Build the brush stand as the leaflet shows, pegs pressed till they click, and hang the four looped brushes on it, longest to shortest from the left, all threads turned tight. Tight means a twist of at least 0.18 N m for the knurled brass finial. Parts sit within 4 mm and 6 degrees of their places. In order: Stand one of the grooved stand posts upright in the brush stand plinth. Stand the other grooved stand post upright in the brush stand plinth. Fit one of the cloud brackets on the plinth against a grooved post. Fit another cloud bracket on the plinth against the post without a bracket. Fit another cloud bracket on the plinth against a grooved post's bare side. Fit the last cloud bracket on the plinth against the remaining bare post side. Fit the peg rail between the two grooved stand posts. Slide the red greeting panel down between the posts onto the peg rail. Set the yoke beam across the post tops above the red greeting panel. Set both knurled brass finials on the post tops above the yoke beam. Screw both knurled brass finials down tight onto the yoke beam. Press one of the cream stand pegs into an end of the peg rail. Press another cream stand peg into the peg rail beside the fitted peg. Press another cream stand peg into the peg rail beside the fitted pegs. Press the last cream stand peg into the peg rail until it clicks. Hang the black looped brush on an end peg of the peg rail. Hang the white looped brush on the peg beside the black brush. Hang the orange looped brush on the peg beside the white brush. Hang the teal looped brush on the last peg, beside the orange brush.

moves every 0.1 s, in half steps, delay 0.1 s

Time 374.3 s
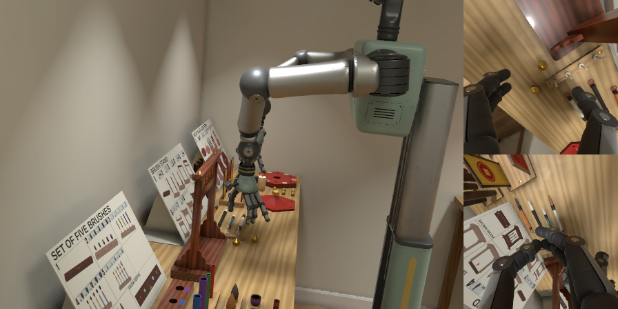C514 R523624708483598502586516452000t500493645i523501646m500507647r477594636e577523759 L522654644500600499434500576095t500559645i523447647m500447647r477398629e522533588

L500552496t500492500i500511500m500511500e514548503
L501538497t500491500i500512500m500511500e511530507
L502518499t500490500i500512500m500512500e507516506
L504504499t500490500i500512500m500512500e502502506
Lt500490500i500505500m500506500
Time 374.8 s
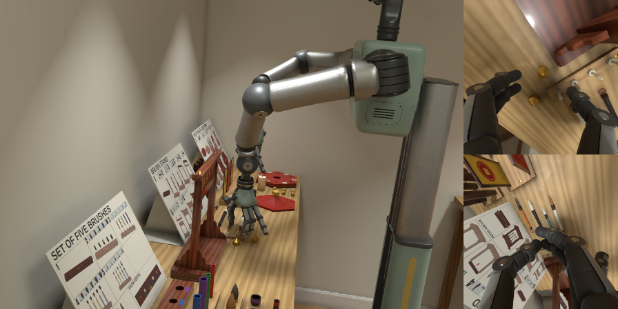C514 R522624708483598502586516452000t500493645i523501646m500507647r477594636e577523759 L522665644500600500435500576069t500549645i523464647m500463647r477398629e525544589

Lt500491500i500505500m500505500
Lt500490500i500504500m500504500
Lt500489500
L501500497t500499499i500502499
Lt500494499i500506499m500506499r500502502
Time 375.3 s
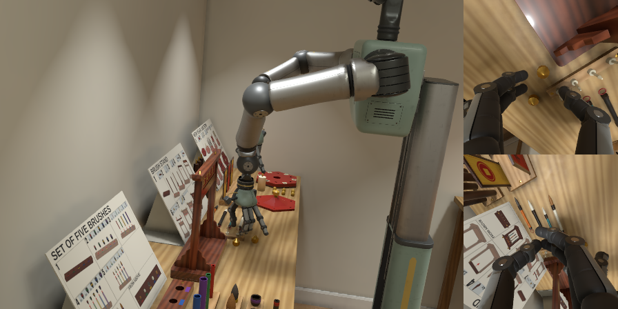C514 R522624708483598502586516452000t500493645i523501646m500507647r477594636e577523759 L522665644500600500434500576047t500536645i523472647m500472647r477398629e524544589

L501500497t500498500i500500499m500501500r500499500
Lt500495500i500499500
Lt500498500i500498500
Lt500494499i500504500m500504499r500501501
L499506498t500497500i500499501m500499500r500500499
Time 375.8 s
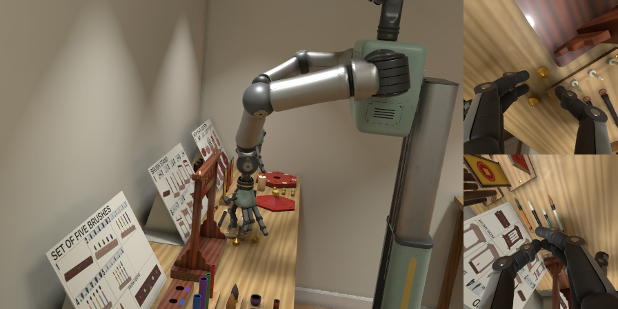C514 R522624708483598502586516452000t500493645i523501646m500507647r477594636e577523759 L522666644500600500434500576040t500531645i523474646m500474647r477398630e525544589

L497520499502498499500t500496499i500502500m500502499e509532496
L497532499t500499500i500497500m500497500e514542497
L499538498i500498500r500496496e517538504
L500536500r500496496
L502534499r500496496
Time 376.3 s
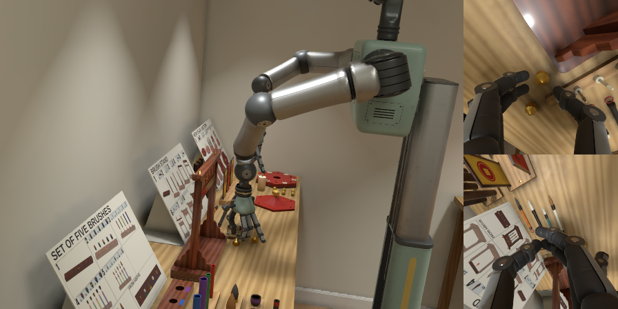C514 R522624708483598502586516452000t500493645i523501646m500507647r477594636e577523759 L521673644500600500434500575037t500528644i523473646m500474646r477401632e527550589

L501528497
L503514497
hold
Lr500496496
hold
L499500498
